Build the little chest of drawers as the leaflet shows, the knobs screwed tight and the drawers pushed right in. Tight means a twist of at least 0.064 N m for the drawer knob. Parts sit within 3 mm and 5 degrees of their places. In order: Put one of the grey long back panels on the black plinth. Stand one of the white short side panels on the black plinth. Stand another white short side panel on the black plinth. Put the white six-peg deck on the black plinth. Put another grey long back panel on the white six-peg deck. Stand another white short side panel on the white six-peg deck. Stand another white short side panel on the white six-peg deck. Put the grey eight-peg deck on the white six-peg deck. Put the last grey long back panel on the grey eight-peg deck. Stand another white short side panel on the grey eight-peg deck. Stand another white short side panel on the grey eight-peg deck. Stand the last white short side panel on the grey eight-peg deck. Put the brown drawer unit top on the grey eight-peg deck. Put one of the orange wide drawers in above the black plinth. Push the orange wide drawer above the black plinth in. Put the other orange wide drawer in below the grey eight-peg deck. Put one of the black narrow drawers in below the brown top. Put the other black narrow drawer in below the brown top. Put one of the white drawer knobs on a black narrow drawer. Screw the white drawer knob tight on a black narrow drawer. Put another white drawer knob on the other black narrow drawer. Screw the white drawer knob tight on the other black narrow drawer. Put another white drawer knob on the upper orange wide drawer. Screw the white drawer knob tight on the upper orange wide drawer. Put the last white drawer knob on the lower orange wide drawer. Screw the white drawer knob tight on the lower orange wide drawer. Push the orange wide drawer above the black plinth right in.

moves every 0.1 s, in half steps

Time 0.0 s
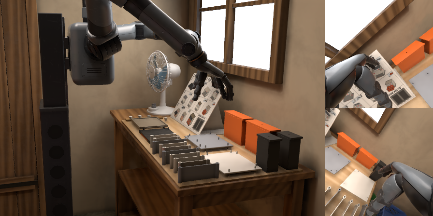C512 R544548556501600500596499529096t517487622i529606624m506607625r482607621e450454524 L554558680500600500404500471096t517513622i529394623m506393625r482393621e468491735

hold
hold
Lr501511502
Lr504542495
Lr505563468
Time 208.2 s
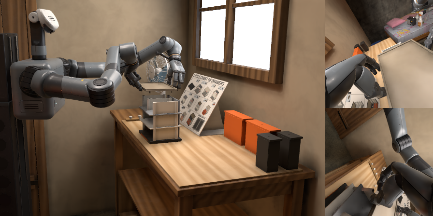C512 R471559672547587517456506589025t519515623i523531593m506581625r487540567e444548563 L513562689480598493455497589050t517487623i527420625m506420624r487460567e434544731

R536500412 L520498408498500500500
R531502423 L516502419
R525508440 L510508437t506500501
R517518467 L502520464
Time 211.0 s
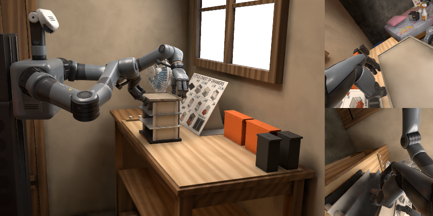C512 R478573655557581517459510591026t517514623i523532581m506580625r487540567e433557547 L519570671492600495458501591049t517486623i527420625m506420624r487460567e436549725

Ri500501497
Ri500501497 Li500501499
hold
R498500500 L500500500
R488500497t499500500i500500501 L510496502
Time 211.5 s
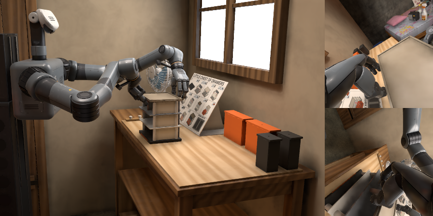C512 R478573655557581517459510591027t517514623i524534577m506580625r487540567e433557547 L519571671492600495458501591050t517487623i527420624m506420624r487460567e436549725

R479500493t500499500m500501500 L517488506500500500500
R475500491t501498500i500505516m500503500 L510468508500498500500i500499500
R474496490t500494500i501521535m500508500 L497450516500494500500
R477486493t500490501i502534539m500513500 L475458542502482498500
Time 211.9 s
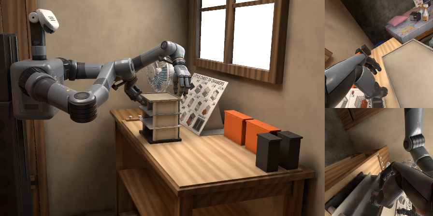C512 R473573654557580517459510591034t517511623i524539597m506584625r487540567e431557544 L521564673492599494456501590050t517487623i527420624m506420624r487460567e437545723

R480474496i503536527m500510500 L452480569502470498500
R493452494500506502500i503531511m500504499 L438496585502466500500
R511436488502512502500t500499500i502521504m500498500 L436498586502464500500
R531434472507520508500i501513501m500497500e498464489 L436500584502462500500
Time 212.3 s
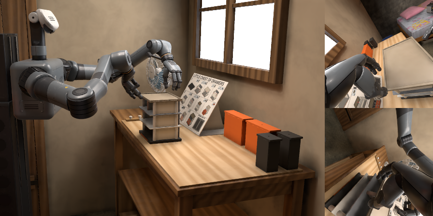C512 R471565652557581515462509592066t517503624i527579624m506592625r487540567e432552543 L511561687494600495438500578050t517487623i527420624m506420624r487460567e424551744

R543438460508530510500i501507500e495466487 L437500582502462500500
R551438456508534510500 L436502584504464501500
R552440458508534510500 L438504587504464501500e405490567
R552446460508534510500i500501500 L438508589502462500500
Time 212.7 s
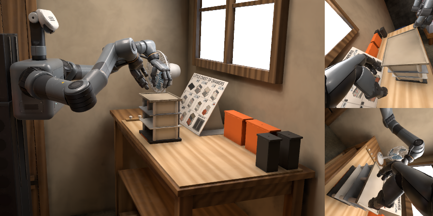C512 R480551644554584509482501598070t517503624i527589625m506590625r487540567e431546541 L497561706497600497418499558050t517487623i527420624m506420624r487460567e406551760

R552454458508536510500 L436510588502462500500
R552462458508534508500 L436514584504464501500
R553470456508534508500 L436516584504464501500
R552478458508534510500 L439518581504464501500e399476523
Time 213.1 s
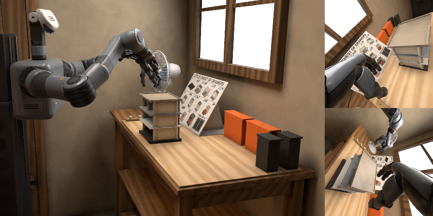C512 R493542633548588500512494599070t517503624i527590625m506590625r487540567e430542541 L481564727499600498404499529050t517487623i527420624m506420624r487460567e381544770

R550484460508534510500e502494500 L440518579504466501500e416516510
R550492458508534510500e498492498 L439520583502466500500e423548504
R552496458508534508500 L441518583502464500500e433556498
R552496458508534508500 L450516571503468503500
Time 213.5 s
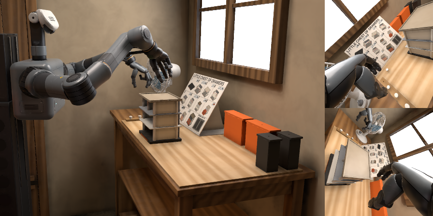C512 R504539624540592495537489592070t517503624i527590625m506590625r487540567e430540540 L468568744500600500400500503050t517487623i527420624m506420624r487460567e364552771

R552498458508534510500 L462512553503478503500
R555500457508534510500 L479506530502488502500
R553500456508534508500
R553500456507534508500 L500502502
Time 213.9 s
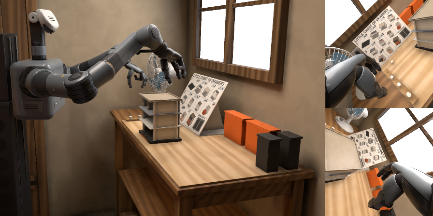C512 R515539614531595492560487579070t517503624i527590625m506590625r487540567e432539542 L463569751499600501400499493050t517487623i527420624m506420624r487460567e359557770

R553502456506534510500
R552506458508534510500
R553512456508534508500
R553518456508534508500
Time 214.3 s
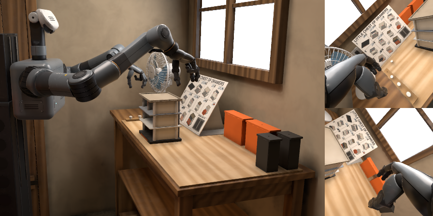C512 R526541605521597491579488560070t517503624i527590625m506590625r487540567e434538545 L463569751499600501400499493050t517487623i527420624m506420624r487460567e359557770

R553526456508536510500
R553538456508534510500
R553548456508534508500
R553560456508534508500
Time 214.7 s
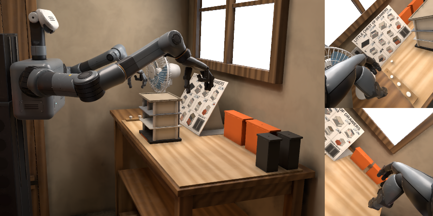C512 R537548595511599494593492537070t517503624i527590625m506590625r487540567e437540550 L463569751498600501400499493050t517487623i527420624m506420624r487460567e359557770

R553570456508534508500
R553576456508534508500
R550576458507532508500
R541564464505528507500
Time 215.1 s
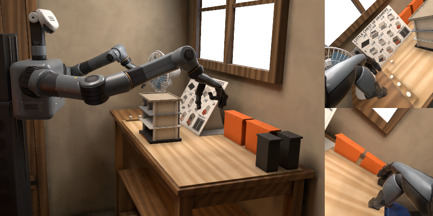C512 R547562587504600498599497515070t517503624i527590625m506590625r487540567e441544556 L463569751498600501400499493050t517487623i527420624m506420624r487460567e359557770

R530546474503520505500
R515522487502510502500
R505508497
R500500500
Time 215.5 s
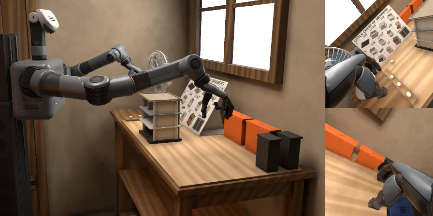C512 R553570582500600500600500502070t517503624i527590625m506590625r487540567e443545560 L463569751498600501400499493050t517487623i527420624m506420624r487460567e359557770

R500500500500500498500
hold
hold
B506500509
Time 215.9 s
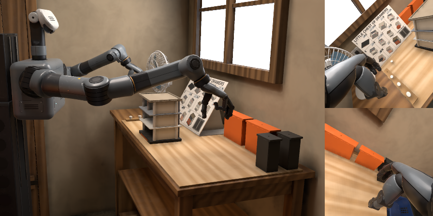C512 R553571582501600500600499502070t517503624i527590625m506590625r487540567e443545560 L463569751498600501400499493050t517487623i527420624m506420624r487460567e359557770

B517500524
R505502505 L503502503 B529501543
R508506508 L507506506500498500500 B537502557
R504504509 L503504507 B543503565
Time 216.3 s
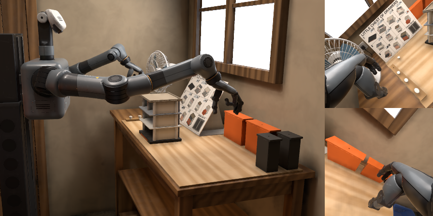C512 R569570606501600501599499513070t517503624i527590625m506590625r487540567e462545572 L461569764499600502402499481050t517487623i527420624m506420624r487460567e355557772

B543503563
B539502555
B531501543
L499498496 B521501528
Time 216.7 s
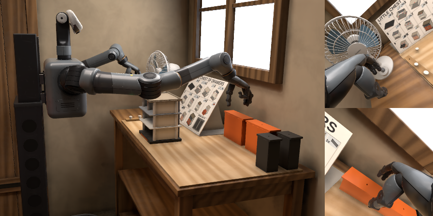C512 R587571645500600500596500529070t517503624i527590625m506590625r487540567e489545595 L455569783498600501406499465050t517487623i527420624m506420624r487460567e350557773

R497496493
R496494491 L497496495
R496494491
hold
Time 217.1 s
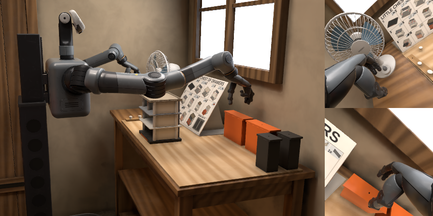C512 R590570651501600500595499532070t517503624i527590625m506590625r487540567e492545598 L454569786499600501407499462050t517487623i527420624m506420624r487460567e349557773

L503502503
hold
hold
L498498498500502500500
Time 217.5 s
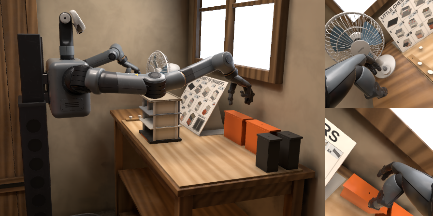C512 R590570651500600500595500532070t517503624i527590625m506590625r487540567e492545598 L454569786498600501407499463050t517487623i527420624m506420624r487460567e350557773

hold
hold
R500510500
R498520498
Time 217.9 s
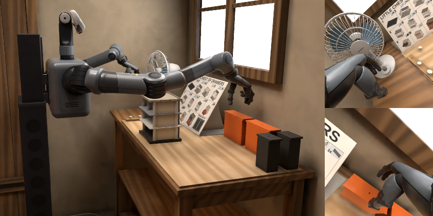C512 R590571652500600500595499532070t517503624i527590625m506590625r487540567e492545597 L454569786498600501407499463050t517487623i527420624m506420624r487460567e349557773

R499524496500502500500
R500520498
R500512500
hold
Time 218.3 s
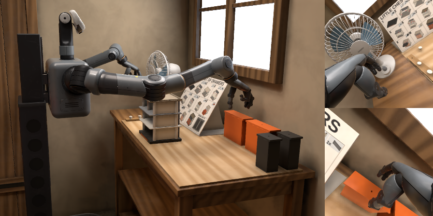C512 R590575651500600500595500531070t517503624i527590625m506590625r487540567e492548597 L454569786498600501407499463050t517487623i527420624m506420624r487460567e349557773

R500500500
hold
R500502500
R500512500
R500522498
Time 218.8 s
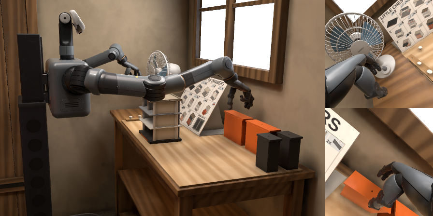C512 R590576651501600500595499531070t517503624i527590625m506590625r487540567e492548597 L454569786498600501407499463050t517487623i527420624m506420624r487460567e349557773

R500530498
R500534498
R500532500
R500526500
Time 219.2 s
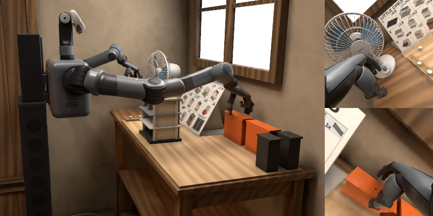C512 R591582651500600500595500531070t517503624i527590625m506590625r487540567e491551596 L454569786498600501407499463050t517487623i527420624m506420624r487460567e349557773

R500516500
hold
hold
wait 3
R501498496
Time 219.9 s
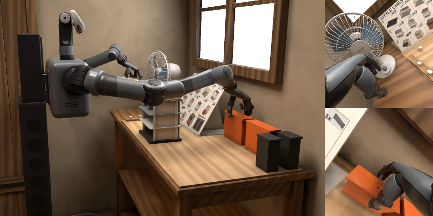C512 R591585651500600500595500531070t517503624i527590625m506590625r487540567e491552596 L454569786498600501407499463050t517487623i527420624m506420624r487460567e349557773

hold
hold
hold
Rt500504500i499495500m500495500
hold
